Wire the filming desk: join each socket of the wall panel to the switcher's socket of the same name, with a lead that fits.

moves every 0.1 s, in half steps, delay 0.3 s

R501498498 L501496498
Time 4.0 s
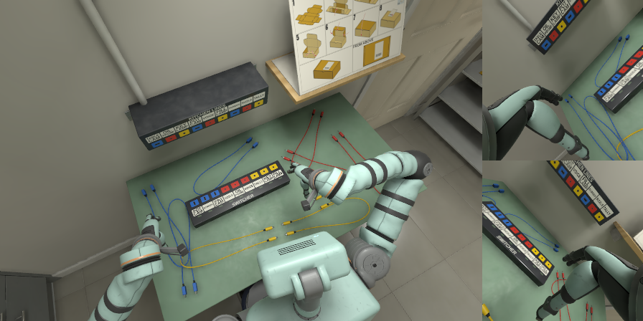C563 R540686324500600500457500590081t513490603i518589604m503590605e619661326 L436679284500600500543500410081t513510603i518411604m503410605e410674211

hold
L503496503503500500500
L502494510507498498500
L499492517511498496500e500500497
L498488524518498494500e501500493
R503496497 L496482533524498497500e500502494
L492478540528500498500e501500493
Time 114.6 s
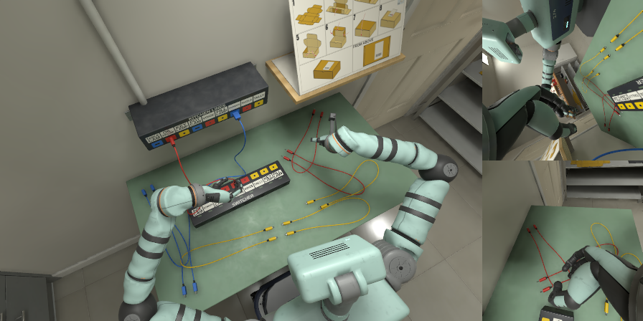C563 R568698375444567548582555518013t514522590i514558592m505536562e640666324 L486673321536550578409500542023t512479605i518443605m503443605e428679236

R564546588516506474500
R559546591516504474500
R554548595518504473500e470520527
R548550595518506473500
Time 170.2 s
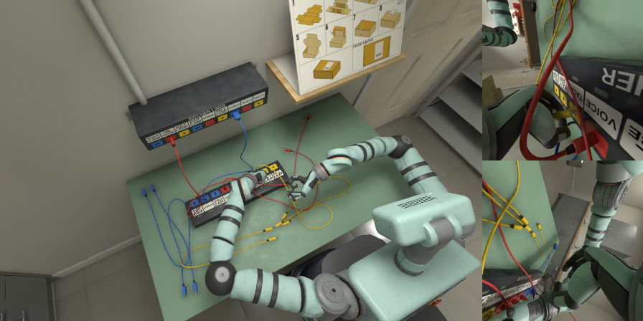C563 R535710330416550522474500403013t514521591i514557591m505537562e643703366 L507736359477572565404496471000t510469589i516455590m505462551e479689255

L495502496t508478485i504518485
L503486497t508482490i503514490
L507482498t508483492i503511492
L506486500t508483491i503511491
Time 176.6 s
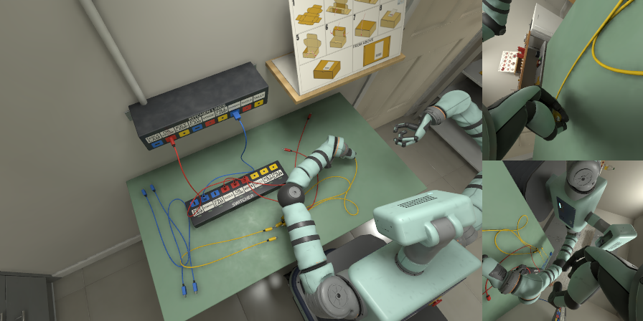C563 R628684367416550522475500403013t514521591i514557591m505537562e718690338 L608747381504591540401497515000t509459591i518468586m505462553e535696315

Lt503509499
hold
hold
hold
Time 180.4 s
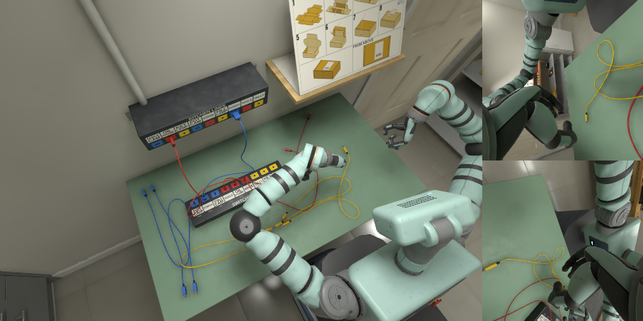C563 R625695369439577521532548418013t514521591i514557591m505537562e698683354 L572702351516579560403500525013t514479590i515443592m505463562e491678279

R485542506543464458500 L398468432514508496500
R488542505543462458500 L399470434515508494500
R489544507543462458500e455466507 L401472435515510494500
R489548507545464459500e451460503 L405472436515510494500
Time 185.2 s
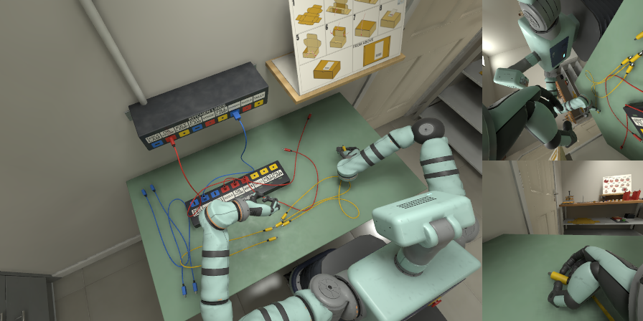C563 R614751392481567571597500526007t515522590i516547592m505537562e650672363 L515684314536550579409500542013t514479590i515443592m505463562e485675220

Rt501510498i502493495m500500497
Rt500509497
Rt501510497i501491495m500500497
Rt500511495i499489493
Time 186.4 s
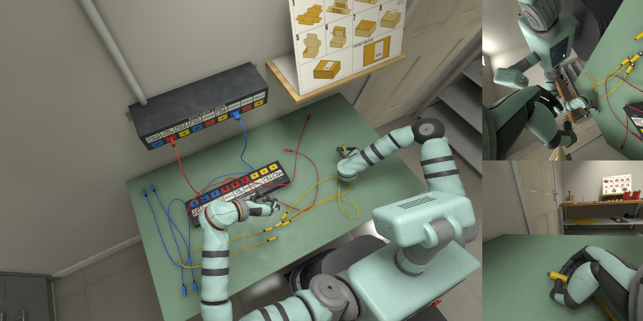C563 R613750392481567571597500526003t515526590i516545592m505538556e650672363 L515684314536550579409500542013t514479590i515443592m505463562e485675220

Rt501515491i504483487m500500498
Rt501516490i504482485
R503494500
R503486500
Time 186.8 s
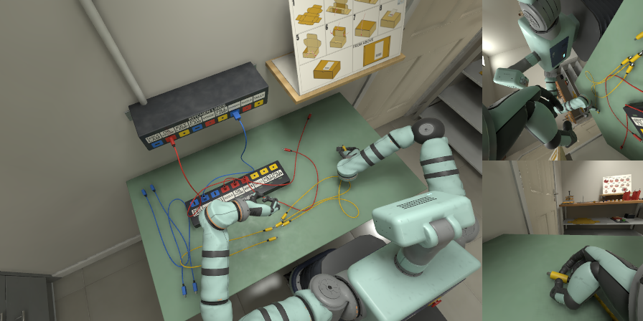C563 R614750392481567571597500526003t515526590i516545592m505538554e650672363 L515684314536550579409500542013t514479590i515443592m505463562e485675220

R503468500t501513492i504484488
R501450498500502503500t501509495i503488491m500500499
R504436498495510509500t500505497i502490494
R506426500490518518500
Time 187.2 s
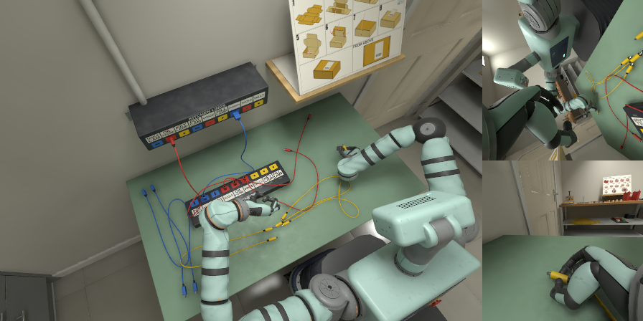C563 R614747393481567571597500526003t515527590i516545592m505538553e651670362 L515684314536550579409500542013t514479590i515443592m505463562e485675220

R504422498483528530500
R498426496478536539500
R489432491475540542500t500508496i502489493m500500501
R477438484473542545500t501510495i503487491
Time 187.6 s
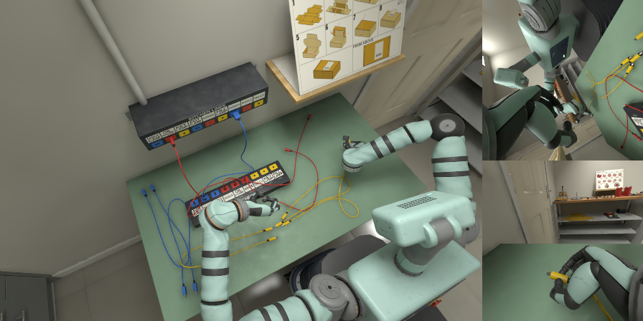C563 R614732392481570568598515512003t515526590i516545592m505538552e661662359 L515684314536550579409500542013t514479590i515443592m505463562e485675220

R465446476474544546500t501512493i503485489
R456454468474544546500t501514492i503484487
R443462462473544545500t501516491i504482486
R433468459473542545500t502516490i504482485
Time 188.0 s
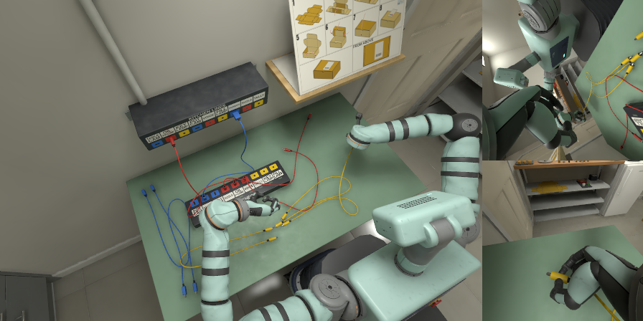C563 R609719388477576560585546475003t515526590i516545592m505538553e668662358 L515684314536550579409500542013t514479590i515443592m505463562e485675220

R425476455474542546500
R419482453474542546500
R414488454474540543500
R411494454475538542500
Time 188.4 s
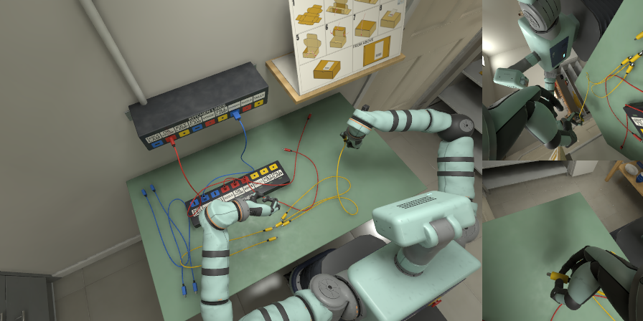C563 R591711378468579552546562436003t514527590i516545592m505538553e664667361 L515684314536550579409500542013t514479590i515443592m505463562e485675220

R409500453477536540500
R408504454478536539500
R408508457479536537500
R404512459481534539500
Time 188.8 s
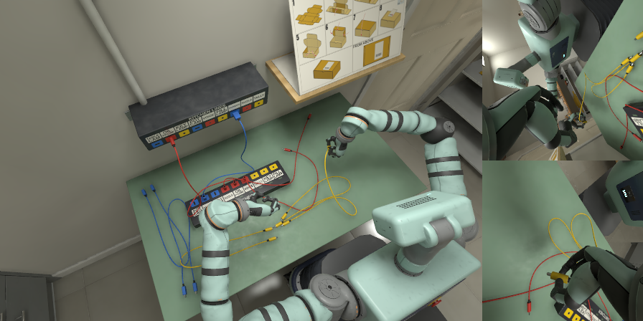C563 R573710369460577549511557419003t514527590i516545592m505538553e656676364 L515684314536550579409500542013t514479590i515443592m505463562e485675220

R401516459481532539500
R403518460479532537500e445572501
R402520462479534537500 L502508501
R401522466481534539500 L502522504
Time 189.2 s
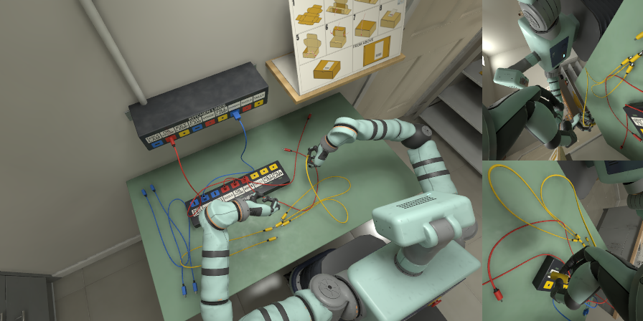C563 R552712360452573548474541413003t515527590i516545592m505538553e646688366 L515684314536550579409500542013t514479590i515443592m505463562e485675220

R401524469482532537500 L498546509
R399526470483530536500 L495572512
R404530484486526532500 L493582515499500502500
R413534500488522527500t503519489i505479484 L494582516
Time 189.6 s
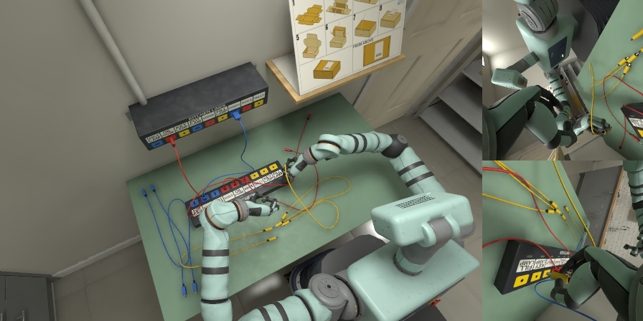C563 R529717353446568550444516419003t515527590i516545592m505538553e633702363 L514690315536550579409500542013t514479590i515443592m505463562e485676220

R432536513493514518500 L497564513
R449534520498506509500 L499540507
R469526518500502506500 L502518501
R485516511
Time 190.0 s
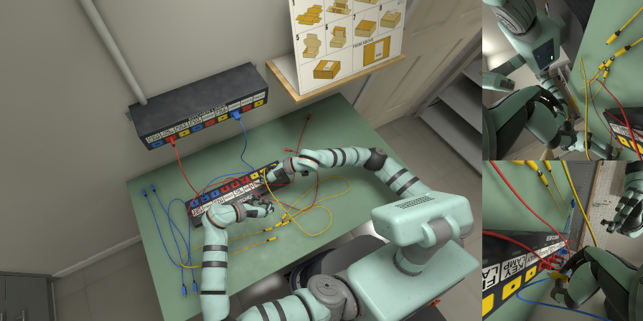C563 R510724353443563552430496429003t515527590i516545593m505538553e620713356 L512708319536550578409500542013t514479590i515443592m505463562e483680223

R495508503
Rt502515492i504483488m500500499
Rt501511495i503487492
Rt501510495
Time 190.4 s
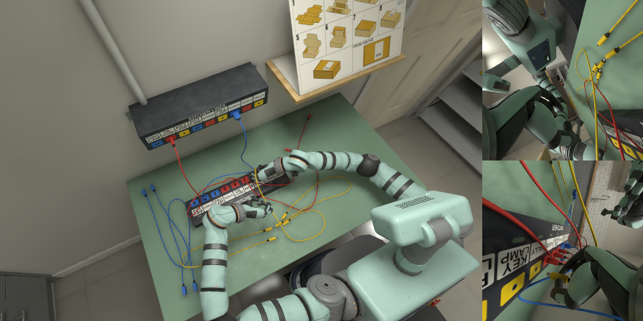C563 R505729357442562553430495429003t515527591i516545593m505538553e617715353 L512710319536550579409500542013t514479590i515443592m505463562e482680224

hold
hold
hold
R503496497
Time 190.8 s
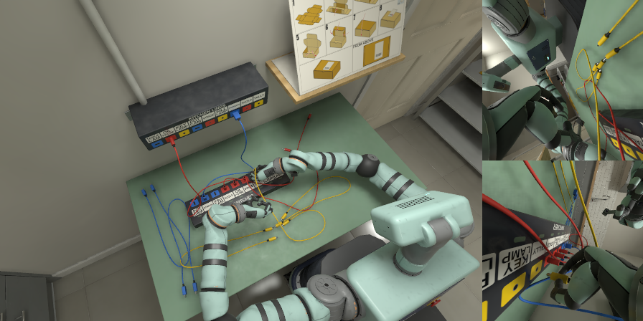C563 R504729356442562553430495429003t514526591i516545593m505538552e617715353 L512710319536550579409500542013t514479590i515443592m505463562e482680224

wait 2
R504500498497500497500
R504506498494500495500
R504512498491500495500
R505514497490500494500
R504514498
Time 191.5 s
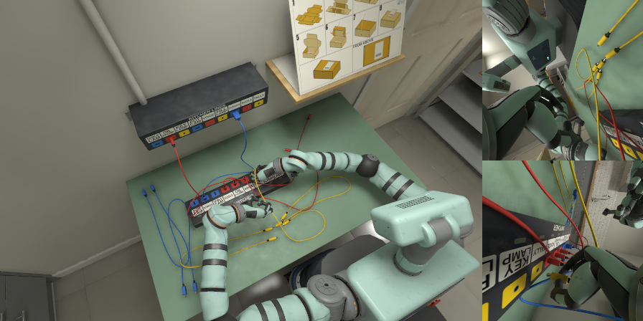C563 R505730356443564552429495429003t514526591i516545593m505538552e616715353 L512710319536550579409500542013t514479590i515443592m505463562e482680224

R503512497497500497500
R504508498
R503504500t502512495m500500501
R503502500t502513494i503485490 L503498500
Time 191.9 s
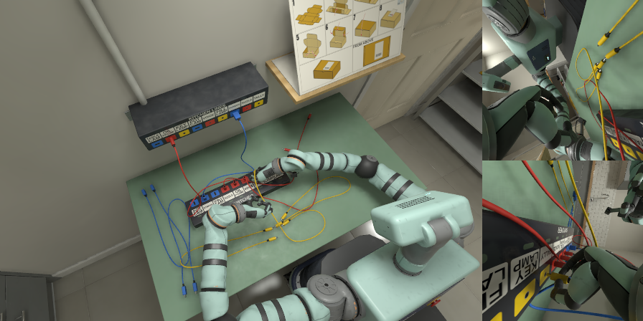C563 R505734356446569548429493430003t514526591i516545593m505538552e616716352 L512710319536550579409500542013t514479590i515443592m505463562e482680224

Rt503515492i504484488
Rt503517491i504482487
Rt504519490i505481485
R503500500t505523486i506477480
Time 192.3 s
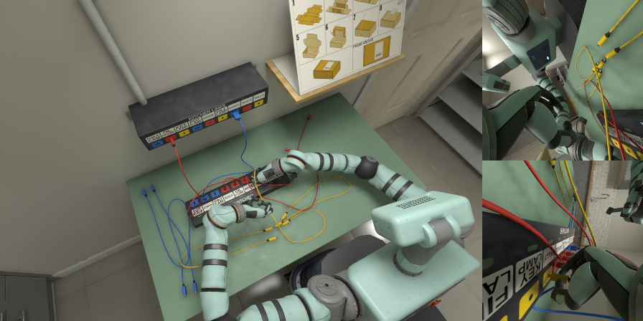C563 R505734356446569548429493430003t513526591i516545593m505538553e616717352 L512710319536550579409500542013t514479590i515443592m505463562e482681224

R502504501t505526483i507475477
R503510503t505526482i507475476
R503512503
R502516501
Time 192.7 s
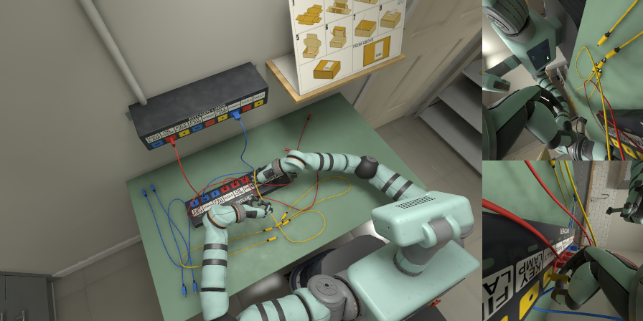C563 R505735356446569548429493430003t513526591i516545593m505538553e616717352 L512710319536550579409500542013t514479590i515443592m505463562e482681224

R502518501
R500516503
R502514501
hold
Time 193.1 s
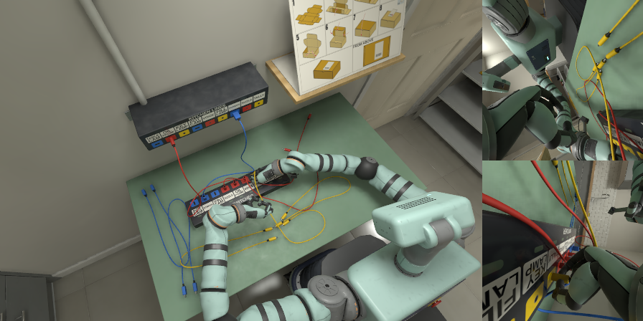C563 R505736356445569548429493430002t512527590i515545593m505538553e616718351 L512710319536550579409500542013t514479590i515443592m505463562e482681224

R502506501
R502500501
R502498501
hold
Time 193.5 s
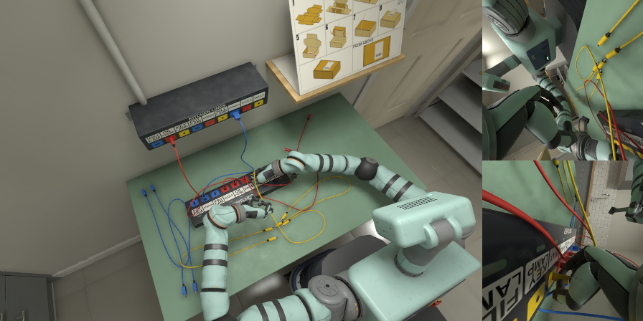C563 R505736356446569548429493430002t512527590i515545593m505538553e616718351 L512711319536550579409500542013t514479590i515443592m505463562e482681224

hold
R504496498500500500500
hold
Rt506526481i507474474
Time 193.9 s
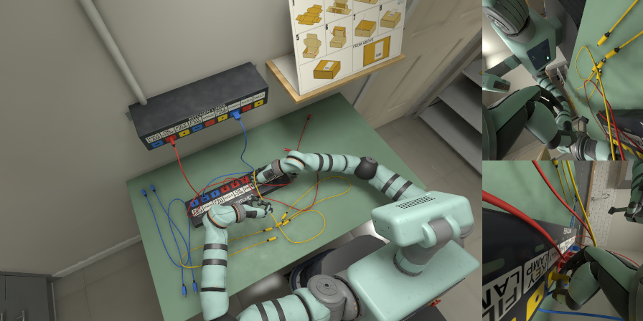C563 R505736356446569548429493430002t512527591i515545593m505538553e616718351 L512710319536550579409500542013t514479590i515443592m505463562e482681224

hold
R504496498
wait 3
Rt506526482i507475476
Rt505519488i505482484m500499502
Rt503505497i501499495m500499503
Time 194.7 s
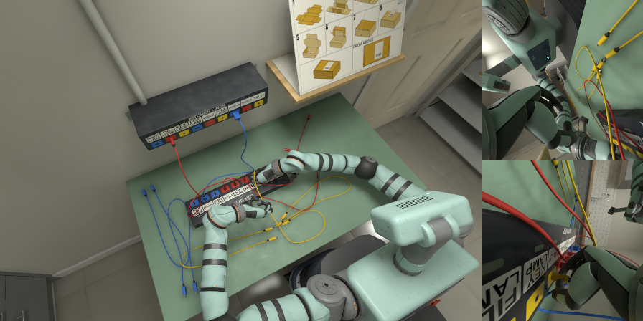C563 R505736356446569548429493430002t513527591i516545593m505538553e616718352 L512710319536550579409500542013t514479590i515443592m505463562e482680224

Rt502495500i499511498m500499508
Rt501493501i498513499m500499507
Ri498512500m500500506
Rt500497500i499505500m500500504
Rm500500504
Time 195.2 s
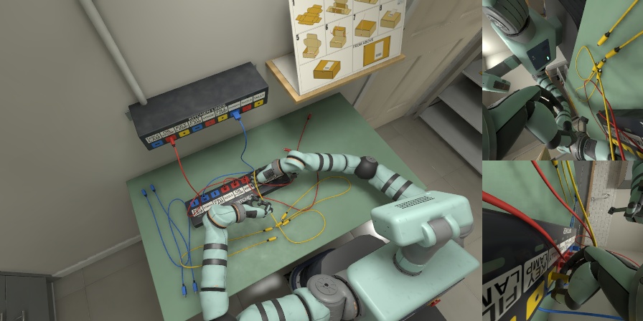C563 R505736356446569548429493430008t514524591i515553591m505537559e616718352 L512710319536550579409500542013t514479590i515443592m505463562e482681224

Ri500499500
Ri500499500
hold
R507496495
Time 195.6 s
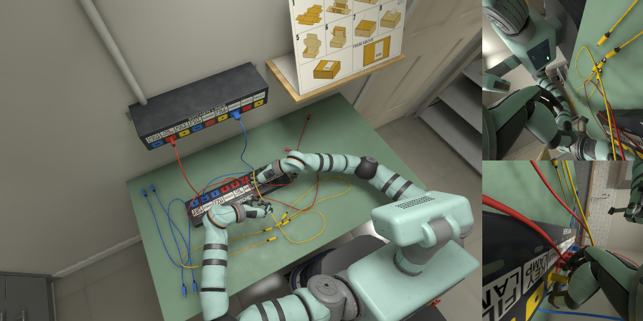C563 R505736356446569548429493430014t514521591i514558591m505536563e616718352 L512710319536550579409500542013t514479590i515443592m505463562e482681224

R514494486
R526492475m500500499 L507496498496502505500
R537486466 L510496498489504509500
R548476459 L513498497480504517500
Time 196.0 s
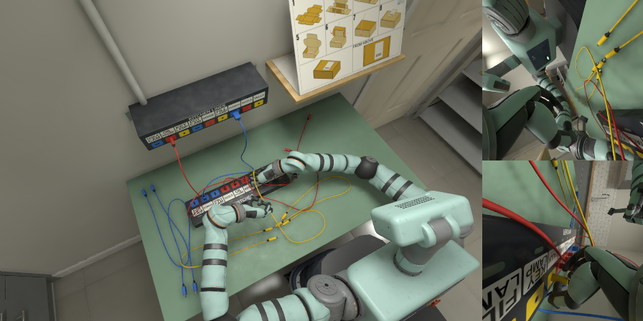C563 R506736355446569548429493430014t514521591i514558591m505536564e617718352 L512711319536550578409500542013t514479590i515443592m505463562e482681224

R556466455500498500500m500500499 L517500499474506525500
R566452462502494501500 L525500498466510531500
R574436471503492503500 L531500497459512536500
R582424483503490503500 L535504498457512539500
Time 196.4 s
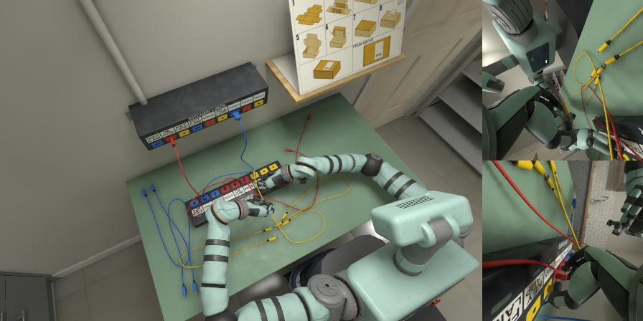C563 R516731346445569548429493429013t514521591i514558591m505536563e624719357 L514711319532565569411495546013t514479590i515443592m505463562e481682228

R589420494503488503500 L541506498455512541500
R594420503503488503500e573462528 L545508496454512542500
R599422507503486503500e580462523 L548510496451512545500
R600426511503486503500e584470515 L549514494450514544500
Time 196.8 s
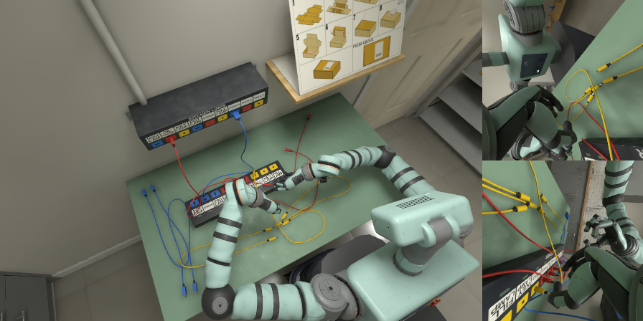C563 R533716343440566546435494424013t514521591i514558591m505536563e637713363 L521714317514590541419487557013t514479590i515443592m505463562e479685247

R601430517505488504500e586476510 L549516494451514543500
R602436518505488504500 L546520495451514543500
R604438522503488503500 L543524492451512543500
R606442526502486504500 L540526492453512544500
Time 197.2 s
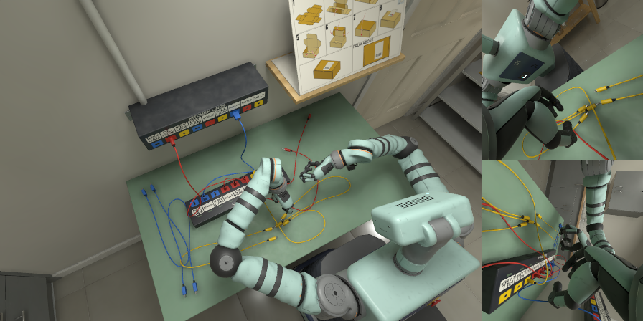C563 R555700345435563542442495419013t514521591i514558591m505536563e656705367 L530717315484599504430486570013t514479590i515443592m505463562e486681272

R607446528503486505500 L533530491454514542500e580474585
R609452529505486504500 L523540491459512536500e577476570
R609456532505486504500 L513546490467508530500e569484555
R608462533505486504500 L503550490479506519500e547504540
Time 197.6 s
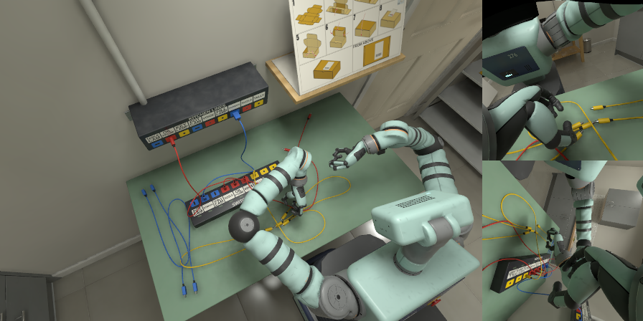C563 R578688351429559537450495413013t514521591i514558591m505536563e677703365 L538724313451583472442493581013t514479590i515443592m505463562e501677292

R611470533505486504500e571510465 L496548489489504509500e526514525
R611482533506484505500 L494534492495502503500
R608494533506482505500 L495522493
R595502530505484504500
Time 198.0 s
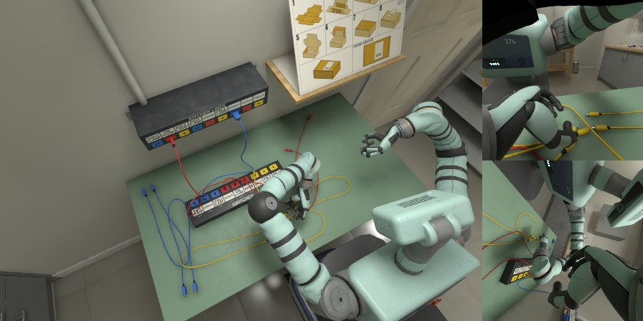C563 R603681359423556532460497408013t514521591i514558591m505536563e695704358 L539734311437567461447499585013t514479590i515443592m505463562e511676301

R577510523505486504500
R555512515505488504500
R533508507
R514502502500496500500
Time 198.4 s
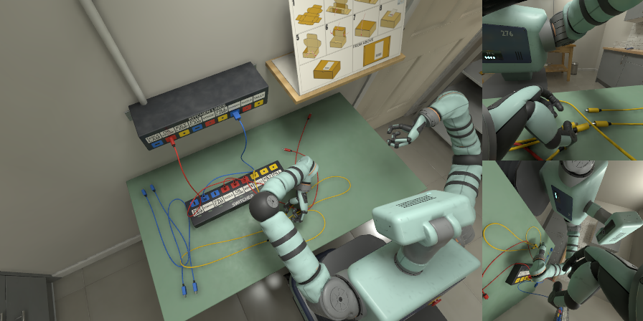C563 R624682365418551524471499404013t514521591i514558591m505536563e707707350 L538737311437567460447500585013t514479590i515443592m505463562e511678302

R504498498500498500500e495506503
hold
hold
hold
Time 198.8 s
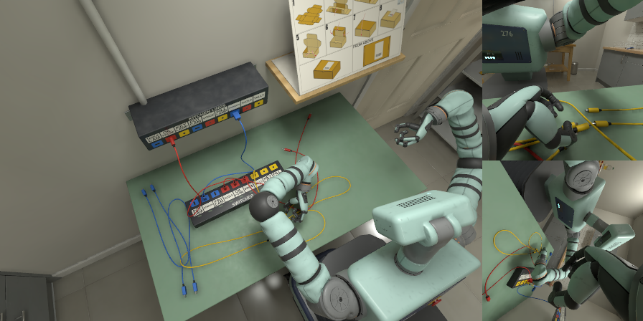C563 R628683367416550522475500403013t514521591i514558591m505536563e709709348 L538737311437567460447500585013t514479590i515443592m505463562e511678302

hold
R495498496 L498498496
L495498496
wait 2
L498500496
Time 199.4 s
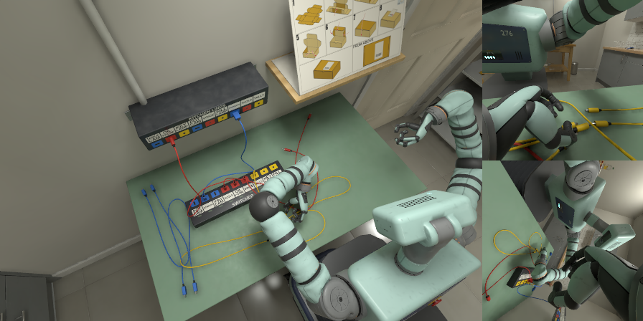C563 R628683367416550522475500403013t514521591i514558591m505536563e709709349 L538737311437567460447500585013t514479590i515443592m505463562e511678301

L494508492
L487518487
L479528482502502501500
L470534477
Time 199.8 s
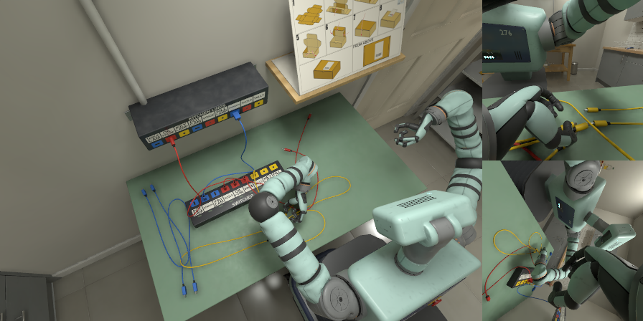C563 R628683367416550522475500403013t514521591i514558591m505536563e709709349 L537738310437567460447500585013t514479590i515443592m505463562e510678301

L463528472
L459516471
L455504470
L450500469
